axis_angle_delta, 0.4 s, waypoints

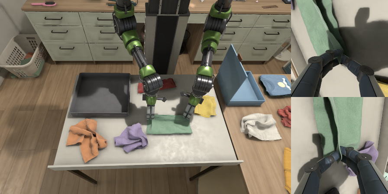R 407 -109 32, 54 -4 -84, 84 -5 55, 0, tips 0 -7 146, 12 4 147, -12 6 149. L 405 100 31, 46 -28 -84, -71 45 -54, 0, tips 0 6 145, 12 -4 147, -12 -4 147. Base. Camera 828 -177 868, -55 5 -83, 4 100 3

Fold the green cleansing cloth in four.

right position: -1.2 0.0 0.2; gripper: 3.4; thumb: 0.0 -2.0 -0.1; index: 0.0 2.0 -0.1; middle: 0.0 1.9 -0.2
left position: -1.0 0.4 0.4; rotation: 0.94 -0.09 0.34 0.1; gripper: 3.3; thumb: 0.0 2.1 0.0; index: 0.0 -2.2 -0.1; middle: 0.0 -2.0 -0.1
base: -0.1 0.0 0.0
